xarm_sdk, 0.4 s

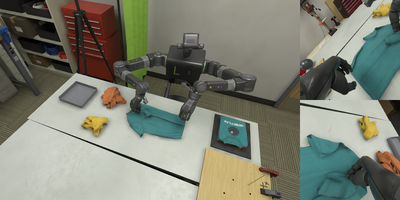R 533 -254 34, -18 29 -94, 50 -80 -35, 0, tips 11 48 123, 20 48 125, 3 56 128, -13 47 122, -28 49 110. L 553 63 121, 0 0 -100, -91 42 0, 30, tips 15 -24 124, 21 -69 125, 4 -69 125, -13 -70 122, -28 -72 109. Base. Camera 1304 6 1026, -66 -16 -73, -25 97 2
right.set_servo_cartesian([532.8, -253.5, 33.7, -159.8, 0.0, 32.1])
right.set_gripper_position(0)
right.move_thumb(11.3, 47.6, 123.2)
right.move_index(20.4, 47.8, 124.8)
right.move_middle(2.8, 56.3, 128.0)
right.move_ring(-12.9, 46.9, 121.9)
right.move_little(-28.0, 49.0, 109.7)
left.set_servo_cartesian([552.6, 63.2, 121.2, 179.8, 0.2, -114.8])
left.set_gripper_position(266)
left.move_thumb(15.1, -24.1, 124.3)
left.move_index(21.1, -68.8, 125.3)
left.move_middle(4.2, -69.4, 125.1)
left.move_ring(-13.0, -70.3, 121.8)
left.move_little(-27.6, -71.8, 109.0)
base.move(0.0, 0.0, 0.0)

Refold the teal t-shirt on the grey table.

right.set_servo_cartesian([533.6, -254.4, 34.7, -159.8, 0.0, 32.1])
right.set_gripper_position(202)
right.move_thumb(15.7, 26.1, 124.2)
right.move_index(22.2, 66.3, 125.8)
right.move_middle(4.4, 67.4, 124.9)
right.move_ring(-12.4, 65.6, 121.7)
right.move_little(-28.6, 69.0, 110.3)
left.set_servo_cartesian([552.5, 63.0, 121.1, 179.8, 0.2, -114.9])
left.set_gripper_position(268)
left.move_thumb(15.2, -23.8, 124.5)
left.move_index(21.1, -69.2, 125.7)
left.move_middle(3.8, -69.2, 125.3)
left.move_ring(-13.1, -70.3, 121.9)
left.move_little(-27.3, -71.5, 108.8)
base.move(0.1, -0.2, 0.0)
